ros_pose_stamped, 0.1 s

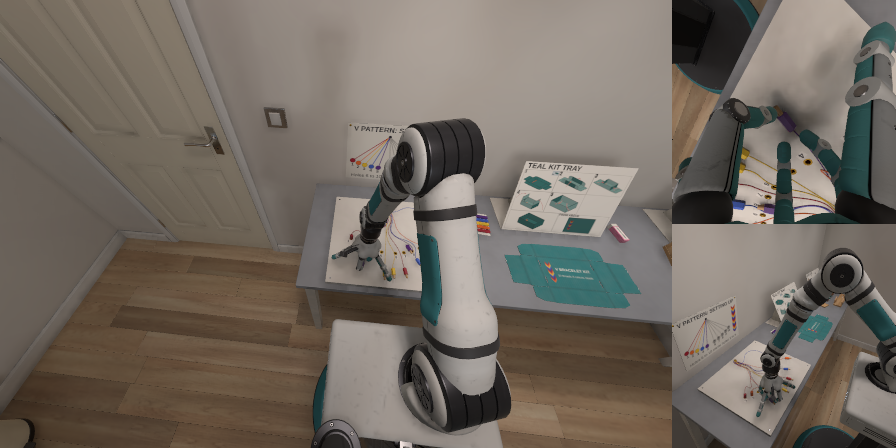R 456 133 855, -10 3 -99, 94 -32 -11, 38, tips 0 -26 146, 108 -35 134, 16 23 146, -16 22 147, -112 -37 129. Base. Camera 15 195 1703, 58 6 -81, 10 -100 0
pose: {position: {x: 0.4557, y: 0.1330, z: 0.8553}, orientation: {x: -0.811, y: -0.583, z: 0.033, w: 0.042}}
gripper: {position: 0.0383}
thumb: {thumb_x: 0.0000, thumb_y: -0.0265, thumb_z: 0.1462}
index: {index_x: 0.1079, index_y: -0.0351, index_z: 0.1337}
middle: {middle_x: 0.0165, middle_y: 0.0226, middle_z: 0.1461}
ring: {ring_x: -0.0158, ring_y: 0.0219, ring_z: 0.1465}
little: {little_x: -0.1125, little_y: -0.0367, little_z: 0.1291}
base: {forward: 0.0000, left: 0.0000, turn_left: 0.000}

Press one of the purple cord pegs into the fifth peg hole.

pose: {position: {x: 0.4564, y: 0.1334, z: 0.8419}, orientation: {x: -0.811, y: -0.583, z: 0.032, w: 0.042}}
thumb: {thumb_x: 0.0000, thumb_y: -0.0266, thumb_z: 0.1462}
index: {index_x: 0.1118, index_y: -0.0361, index_z: 0.1297}
middle: {middle_x: 0.0165, middle_y: 0.0224, middle_z: 0.1462}
ring: {ring_x: -0.0155, ring_y: 0.0215, ring_z: 0.1466}
little: {little_x: -0.1119, little_y: -0.0368, little_z: 0.1296}
base: {forward: 0.0001, left: -0.0002, turn_left: 0.000}
